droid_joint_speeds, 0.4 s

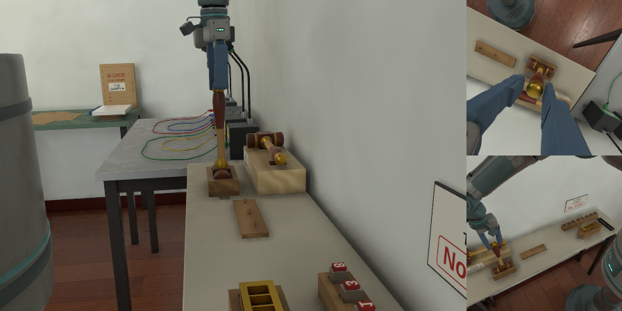R joints -2 58 68 0 54 48, 725 24 1076, -1 0 -100, 72 69 -1, 36. Torso joints 407. Base. Camera -140 -510 1155, 84 48 -24, 49 -87 -3

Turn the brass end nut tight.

[-0.01, -0.05, 0.11, 0.00, -0.07, -1.23, 0.60, 0.000, 0.000, 0.000, 0.000]
